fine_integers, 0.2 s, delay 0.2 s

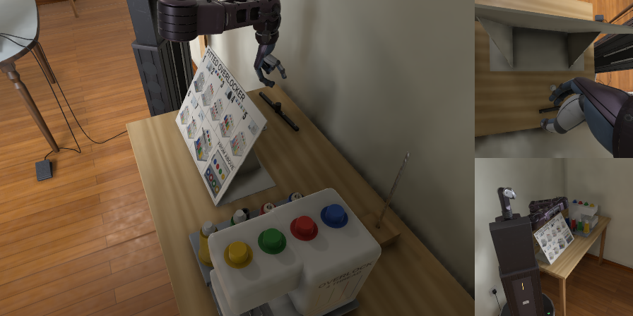R 397 -250 222, 67 -6 -74, -74 3 -68, 34, tips 13 16 104, 20 63 105, 5 63 105, -9 34 56, -18 33 50. Base. Camera 544 -1100 769, -22 66 -72, 96 29 -2
39725,-25044,22246,-17570,18471,-7452,3443,1296,1566,10442,1957,6278,10503,517,6261,10538,-850,3396,5553,-1758,3299,4991,0,0,0

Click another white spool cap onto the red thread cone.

39213,-23934,19354,-21084,16154,-6428,3470,1303,1520,10437,1949,6329,10499,515,6282,10534,-856,3398,5504,-1765,3304,4969,-12,-9,0
